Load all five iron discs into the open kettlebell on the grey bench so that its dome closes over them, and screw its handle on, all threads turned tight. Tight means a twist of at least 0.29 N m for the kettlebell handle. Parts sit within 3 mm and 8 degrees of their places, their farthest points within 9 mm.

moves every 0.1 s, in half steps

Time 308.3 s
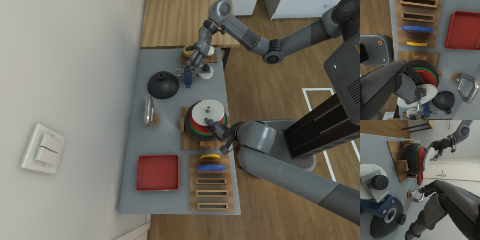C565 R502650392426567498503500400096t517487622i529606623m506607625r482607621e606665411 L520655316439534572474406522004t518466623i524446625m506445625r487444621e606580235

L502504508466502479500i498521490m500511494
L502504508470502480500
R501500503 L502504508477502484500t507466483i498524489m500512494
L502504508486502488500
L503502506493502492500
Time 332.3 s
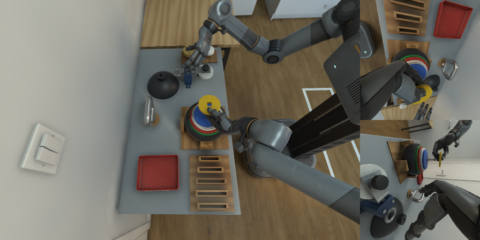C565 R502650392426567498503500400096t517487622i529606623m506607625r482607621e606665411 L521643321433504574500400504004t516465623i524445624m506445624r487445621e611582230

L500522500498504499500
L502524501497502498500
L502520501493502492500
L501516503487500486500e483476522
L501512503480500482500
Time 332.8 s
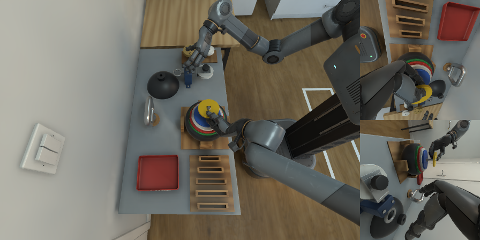C565 R502650392426567498503500400096t517487622i529606623m506607625r482607621e606665411 L521650321435515575492401512004t516465623i524445624m506445624r487445621e608582232

L501506503474500476500
L502504504472500473500
L500504504472498473500
L500506504474500474500
L500506504477500476500
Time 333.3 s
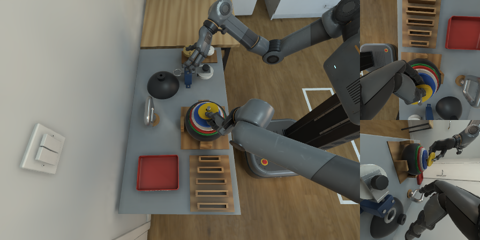C565 R502650392426567498503500400096t517487622i529606623m506607625r482607621e606665411 L520653321442548566469412537004t517465623i524445624m506445624r487445621e601574243

L502504505482500483500
L504502505488500489500
hold
Lt505467485m500512494r500506497
hold
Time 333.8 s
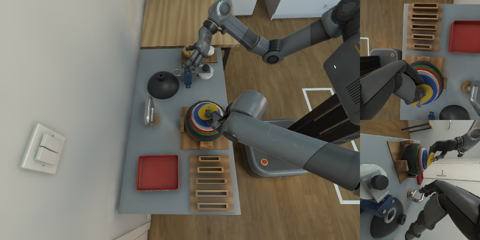C565 R502650392426567498503500400096t517487622i529606623m506607625r482607621e605665411 L520653320446557562462418543004t517465623i524445624m506445625r487445621e597572248

hold
Rm500499500
Rm500485500r501492501
Rm500453486r503463497
Ri500499500m500444466r505438472
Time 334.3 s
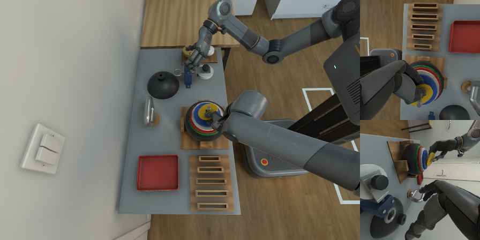C565 R502650392426567498503500400087t517487622i529606623m506575619r484583621e606665411 L520653320445557562463418543004t517465623i524445624m506445625r487446620e597572248

Rm500456454r504445451
Rm500481464r502471454
Rr500493474
Rm500499494
Rr500500495
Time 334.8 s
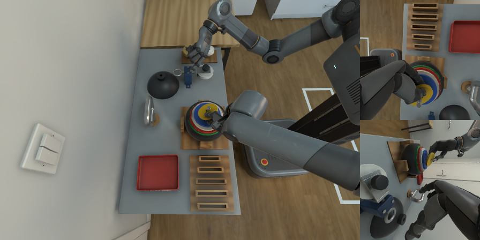C565 R502650392426567498503500400071t517487622i529605624m506544576r487539571e606665411 L520653320445557562463418543004t517465623i524445624m506445625r487446620e597572248

R497500501t500505502i499490502r500501496 L502502504498502499500t502482494i499511496m500506497r500502499
R490504501t500511502i498484502 Lt500501500i500501500m500501500r500501500
R478510499i499485501 L502500504i500499500m500499500r500499500
R464516498t500511501i499490500 L503498502t500502500i500499500m500498500r500498500
R453520498t500510500i500497500 L504496500i500498499m500498499r500497500
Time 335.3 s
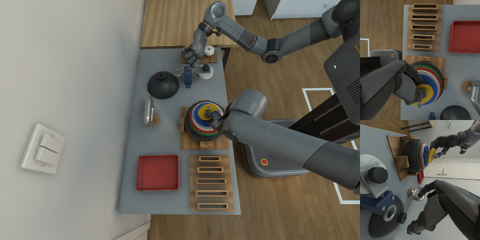C565 R496653392426567498503500400049t517500624i527587625m506544575r487541567e603663411 L521653321446558561463418544009t517468623i524443625m506443625r487443621e597572249

R444524498t500502500i500497500 L506494497t500502499i500498499m500498499r500498500
R439526498500500500500t500514500i499485499m500500497r500500498 L511494493t500506500i501492499m500492499r499494499
R437526497t500501500i500499500m500499500r500499500 L516494488t500504500i501491499m500491499r499494499
R443524495t500502500e466468487 L519490483i501493500r499492499
R449522496t500497499m500500501r500500501e468470487 L522484478i500498500m500498500
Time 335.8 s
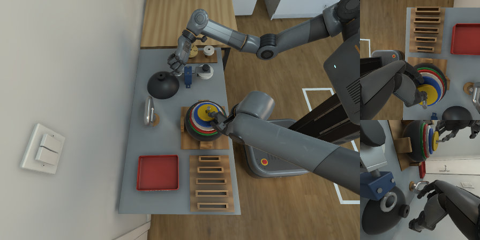C565 R480660391426567498503500400041t517507624i527585625m506543575r487540567e594655409 L524651318446557562463418544023t517472623i525433624m506432624r486434620e600571246

R461518496 L522480464i500501501r500499501
R473510499 L522478448t500499501m500503501
R485504498 L518476428r500502501e551496455
L513476408i500501500m500501500e558502450
L506478396e561510449
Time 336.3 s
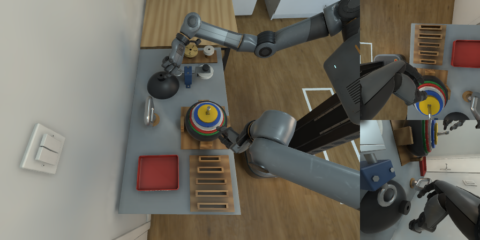C565 R475662390426567498503500400042t517506623i527586625m506544575r487540567e590650408 L529645299446558562462418544020t517471624i525435625m506435625r486434621e613570235

L504482387e562516452
L504482383502500501500e559516460
L504480383
L503480385
L503482385
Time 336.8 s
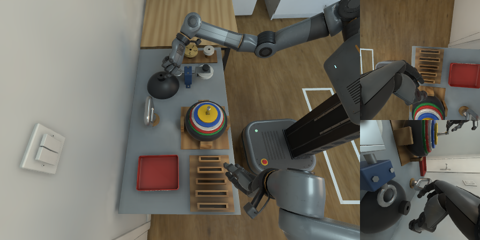C565 R475662390426567498503500400042t517506623i527586625m506544575r487540567e590650408 L531640267446557562463418543020t517471624i525435625m506435624r486435621e629574224

L502482391
L501484404
L502488428
L502490453
L499494474
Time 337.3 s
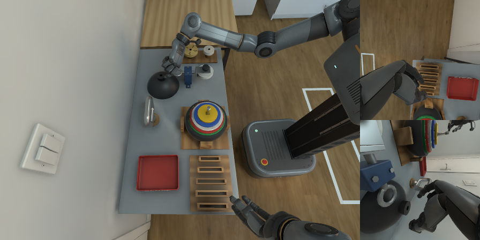C565 R475662390426567498503500400042t517506623i527586625m506544575r487540567e590651408 L531636246446557562462418543020t517471624i525435625m506435624r486435621e636577221

hold
L500500500500500500500
hold
hold
R497506498
R490516497
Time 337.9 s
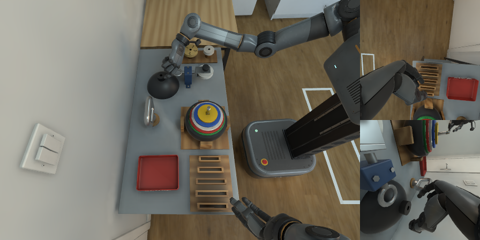C565 R474663390426567498503500400042t517506623i527586625m506544575r487540567e590650408 L531636246446557562462418543020t517471624i525435625m506435624r486435621e636577221

R484526496
R481534494
R481538496
R485534498
R488526500
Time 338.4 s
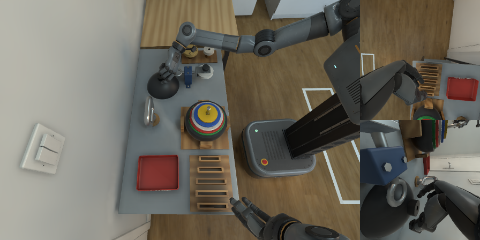C565 R470672389426567498503500400042t517506623i527586625m506544575r487540567e587647407 L531636246446557562462418543020t517471624i525435625m506435624r486435621e636577221

R493516501
hold
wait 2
R500500500
Rt500504500i500499499
Rt500507500i500496499
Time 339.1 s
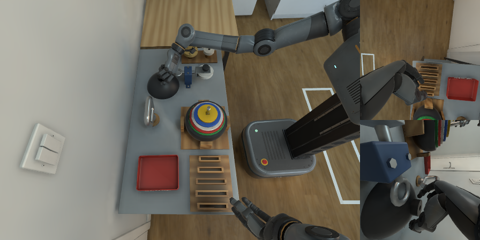C565 R469674389426567498503500400040t517508623i527585625m506544575r487540567e587647407 L531636246446557562462418543020t517471624i525435625m506435624r486435621e636577221

Ri500496500
Ri500494500
Rt500502500i500494500
Rt500502500
Rt500502500i500495500
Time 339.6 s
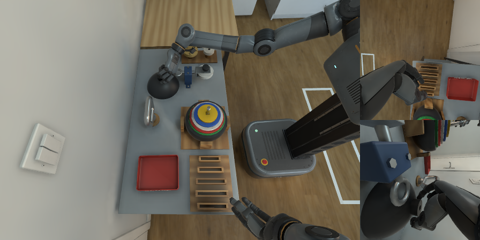C565 R469674389426567498503500400030t517514623i526577625m506544575r487540567e587647407 L531636246446557562462418543020t517471624i525435625m506435624r486435621e636577221

Rt500503500i500496500
Rt500504500i500496500
Rt500504500i500496500
Rt500504500i500501500
Rt500504500
Rt500505499i499494499r500500499
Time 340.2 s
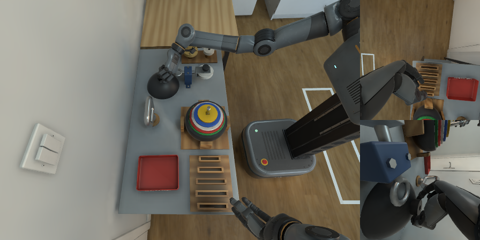C565 R469674389426567498503500400025t517518623i526575625m506544575r487540567e587647407 L531636246446557562462418543020t517471624i525435625m506435624r486435621e636577221

Rt501519496i498479495m500500498r500500497
Rt502531491i497467489m500500497
Rt504535488i497465486r500500497
Rt504537488i497465486m500500497r500500497
R499496502t505537487m500500497r500500497
R496492500m500500497r500500497
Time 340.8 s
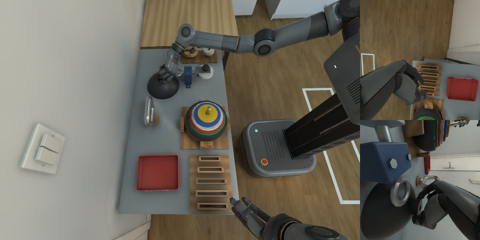C565 R469674389426567497503499400021t516521623i526572625m506544570r487540562e587647407 L531636246446557562462418543020t517471624i525435625m506435624r486435621e636577221

R487484495m500500497r500500497
R480476491
R474464485m500500497r500501497
R470454483
R474436485i497464485m500500497
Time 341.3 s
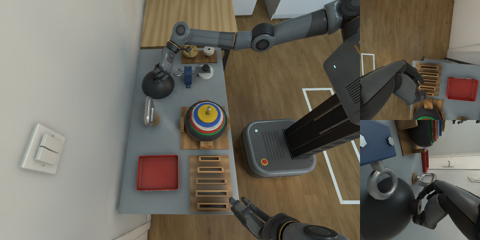C565 R464670386426567498503500400020t515522623i526572625m506544567r487541558e581638406 L531636246446558562462418543020t517471624i525435625m506435624r486435621e636578221

R481424489t506535488m500500497r500501499
R495414488500498500500
R513410482500494500500
R531410469501490503500e501512489
R548418456500484500500e507522483
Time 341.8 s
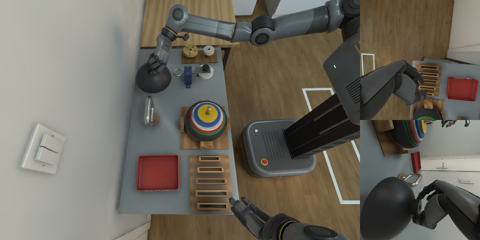C565 R463647381426567495507500400020t515522623i526572625m506544563r487542557e578632406 L531636246446558562462418543020t517471624i525435625m506435624r486435621e636577221

R562428443500480500500e510526483
R571434435500476500500e512526484
R578440432498474499500e511524481
R578442432498474499500
R577442429500474500500e505510491 L503498499
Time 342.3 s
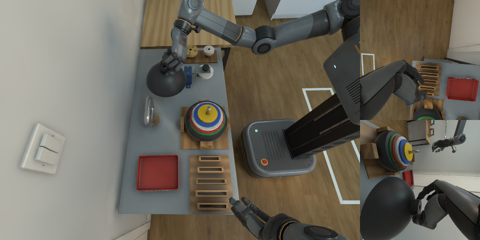C565 R481631364429567479528500404020t515522623i526572625m506544563r487542557e581639401 L531636246446558562462418543020t517471624i525435625m506435624r486435621e636577221

R575444428500474500500t507535487m500501500r500501499e501504494
R577448429500474500500e499500497
R577454429498472499500e499498497
R578466427498472499500e501502498
R578480427498472499500e505508496
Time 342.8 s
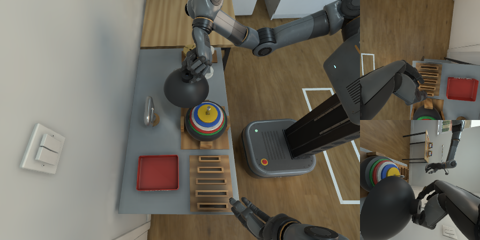C565 R502619344435567463550501413020t517521623i526572625m506545563r486543556e582640400 L531636246446558562462418543020t517471624i525435625m506435624r486435621e636578221

R576496431498474499500e508512498
R571510437498476499500e510516499
R555528451500480500500e514524496
R538542466498486499500e516526504
R520550481498492499500e518524517
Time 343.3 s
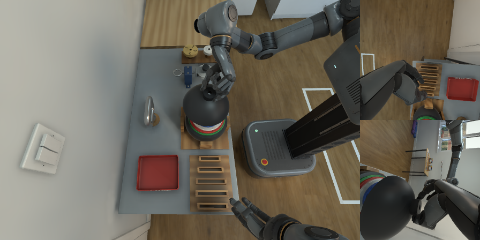C565 R518624328444567452566501424021t517522623i526572625m506545563r486543556e585645400 L531636245446557562462418543020t517471624i525435625m506435624r486435621e636577221

R507550495e518524517
R503538502
R503524502
R504508500
hold
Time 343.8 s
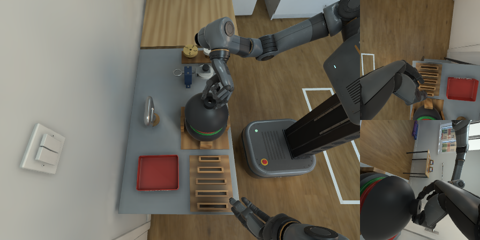C565 R519635328444567451567500425021t517521623i526572625m506545563r486543556e588650402 L531636246446558562462418543020t517471624i525435625m506435624r486435621e636578221

hold
hold
hold
hold
R503492502
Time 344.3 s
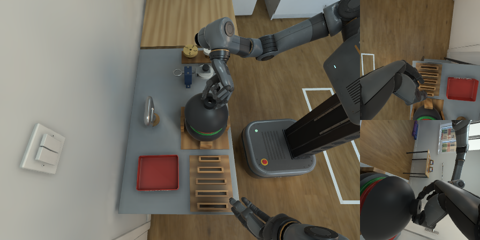C565 R519634328444567451567500425021t517521623i526572625m506545563r486543556e588650402 L531636246446558562462418543020t517471624i525435625m506435624r486435621e636578221

hold
hold
hold
R503496502499500497500
R503498502498500495500
